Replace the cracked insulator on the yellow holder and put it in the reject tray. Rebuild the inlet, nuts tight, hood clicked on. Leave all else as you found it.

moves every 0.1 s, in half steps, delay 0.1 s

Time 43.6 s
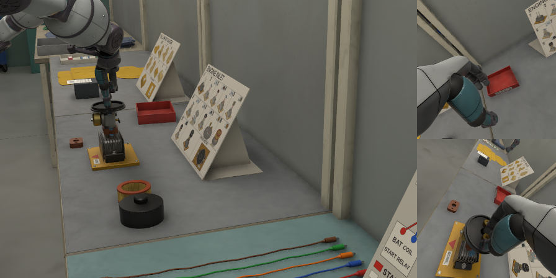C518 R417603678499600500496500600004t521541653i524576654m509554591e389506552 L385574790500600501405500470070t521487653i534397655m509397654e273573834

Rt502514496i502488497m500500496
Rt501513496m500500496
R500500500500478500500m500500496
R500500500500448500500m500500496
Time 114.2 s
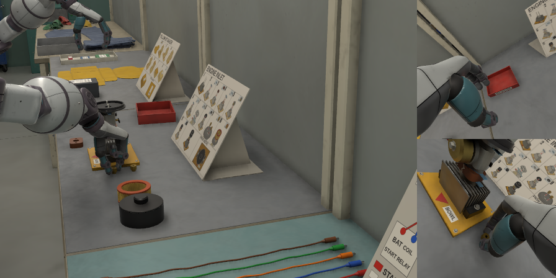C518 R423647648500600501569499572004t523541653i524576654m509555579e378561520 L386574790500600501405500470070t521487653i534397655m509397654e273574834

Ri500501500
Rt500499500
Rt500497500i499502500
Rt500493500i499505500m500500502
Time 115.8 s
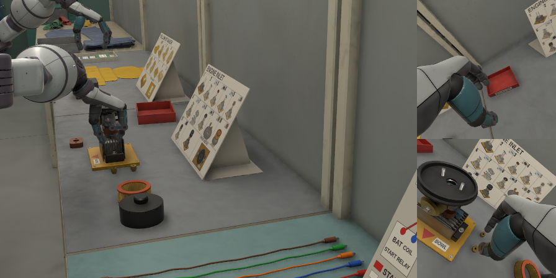C518 R422621652499600502595500532015t522533653i523583655m509554592e383553525 L385574790500600501405500470070t521487653i534397655m509397654e273574834

R494388539496602499500
R492400548496600499500e596410663
R490414556494596500500e583416671
R488428567494594500500e568426677
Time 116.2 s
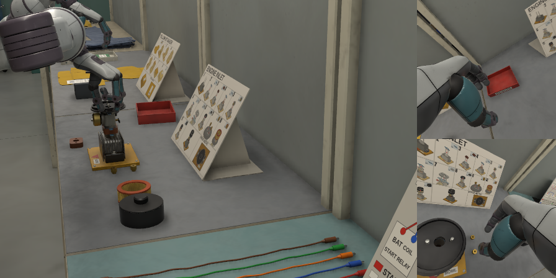C518 R420600661501600503592501462015t522533653i523583655m509554592e402538551 L386574790499600501405500470070t521487653i534397655m509397654e273574834

R484444581494592502500e545412683
R482454591496590501500e519394677
R483468585496578499500e494388654
R485486568496562501500e477398626
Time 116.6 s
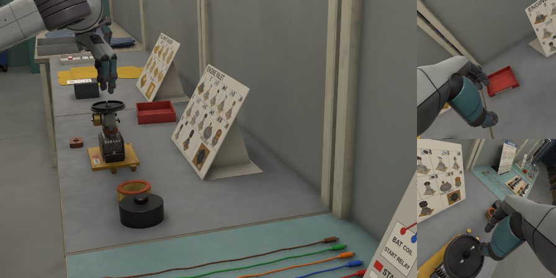C518 R417589677501600501550501413015t522533653i523583655m509554592e412519585 L386574790499600501405500470070t521487653i534397655m509397654e273574834

R492508541498540501500e476426583
R498524517500520500500e491472544
R501522504e500496515
hold
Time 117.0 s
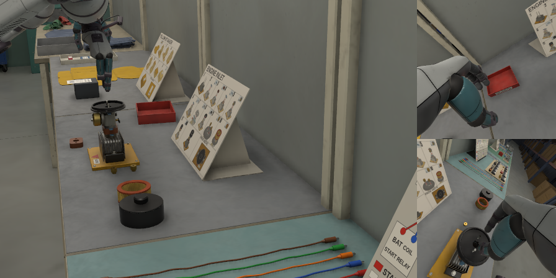C518 R415591685501600499527499404015t522533653i523583655m509554592e408505604 L385574790500600501405500470070t521487653i534397655m509397654e273574834

hold
R498498501
Ri500501500
Rt499495502i500507502m499500506
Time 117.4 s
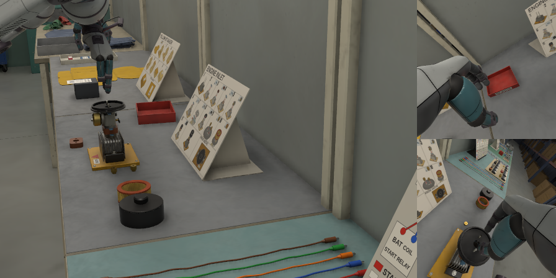C518 R415592684501600500527499404015t522533653i523583655m509554592e408505604 L386574790500600501405500470070t521487653i534397655m509397654e273574834

Rt499481503i500522503m498505526
Rt499466502i507535501m498533552
Rt500461498i507535497m500558552
Rt501472496i506524496m502568532
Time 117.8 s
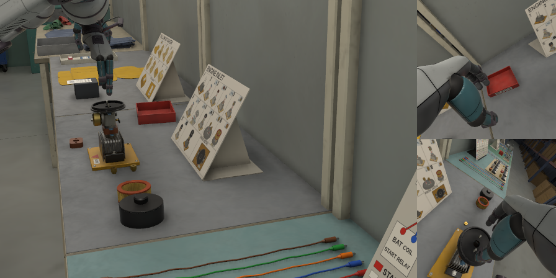C518 R415592684501600500527500404065t521507656i526613657m507570635e408505604 L386574790500600501405500470070t521487653i534397655m509397654e273574834

Ri506512497m502543508
Rm501522500
Ri503501500
hold
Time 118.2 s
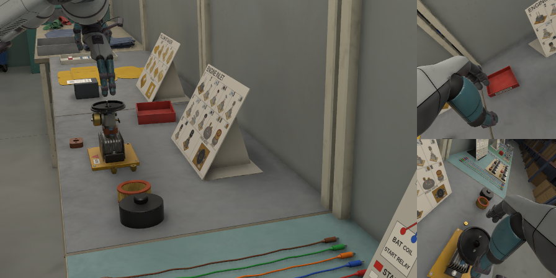C518 R415592684501600500527500404119t521487652i533630654m509628654e408505604 L386574790500600501405500470070t521487653i534397655m509397654e273574834

R500510500
R500524500
R500544500
R500562500t500502501i500498501m500497501
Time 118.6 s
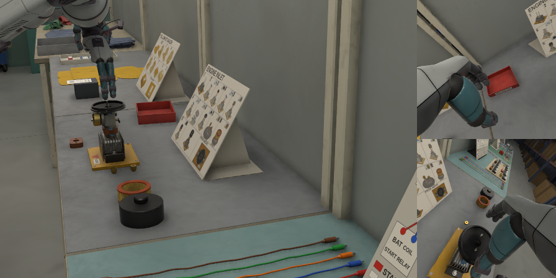C518 R415595684501600500527500404119t522487652i534630654m509630654e409506605 L385574790500600501405500470070t521487653i534397655m509397654e273574834

R500562500t500501501m500498501
R500548500m500499500e511520510
R499524498
R498508499
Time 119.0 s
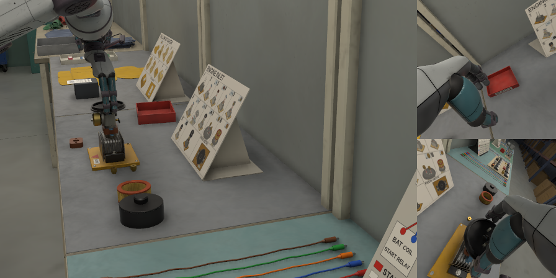C518 R415606684501600500527499404119t522488652i533626655m509628655e412512607 L386574790500600501405500470070t521487653i534397655m509397654e273574834

hold
R500500500t500502500m500499500
Rt500507501i500498500m500496500
Rt500510501i500495500m500492500
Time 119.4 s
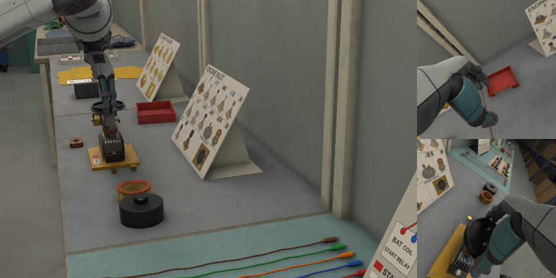C518 R415607684501600500527500404117t522489652i533626655m509628654e412512607 L386574790500600501405500470070t521487653i534397655m509397654e273574834

Rt500511500i500492499m500490500
Rt500501500i500505498m500489500
Rt500505501i500504499m500499500
Rt500510502i500501501m500497501
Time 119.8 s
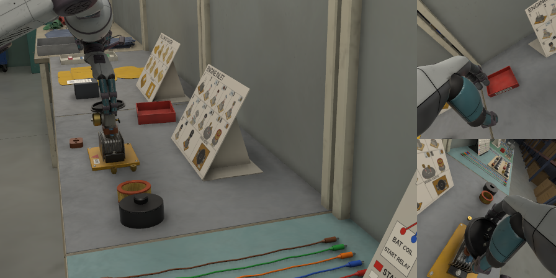C518 R415607684501600500527499404109t522494652i534624655m509622654e412512607 L386574790500600501405500470070t521487653i534397655m509397654e273574834

Rt499517503i500494502m500494501
Rm500491501
Rm500489500
Rt500514501
hold
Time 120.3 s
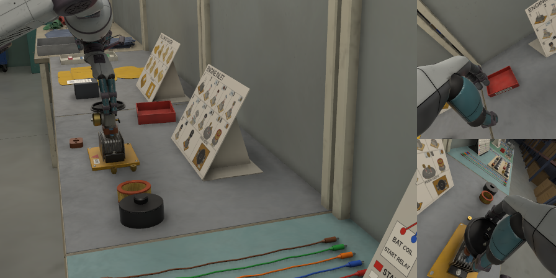C518 R415607684501600500527500404106t522497654i534624655m508623654e412512607 L386574790500600501405500470070t521487653i534397655m509397654e273574834

hold
R500498500
R500482500
R500462500
R502444493500498500500
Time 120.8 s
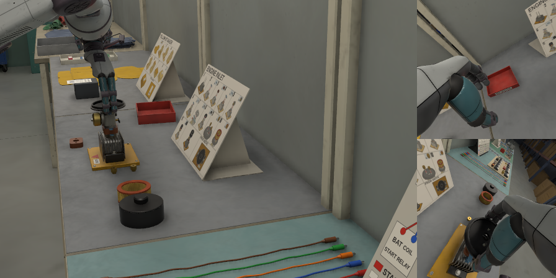C518 R415604684501600500527500404106t522497654i534624656m508623654e412512607 L386574790500600501405500470070t521487653i534397655m509397654e273574834

R505440480500494500500
R516454450500484500500e481478433
R528476416501474502500e478492398
R539494387501466502500e473510364
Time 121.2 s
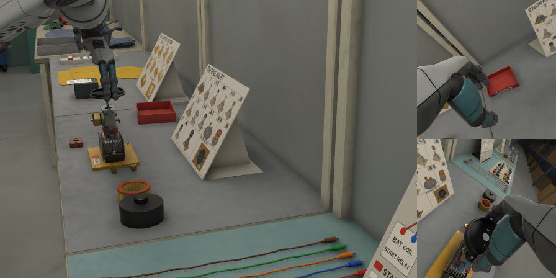C518 R417594678501600500535500406106t522497654i534624656m508623654e409507599 L385574790500600501405500470070t521487653i534397655m509397654e273574834

R542508374500460500500e466524346
R541528372500458500500e461544343
R538544376500458500500e454556345
R538560383499458498500e447570351
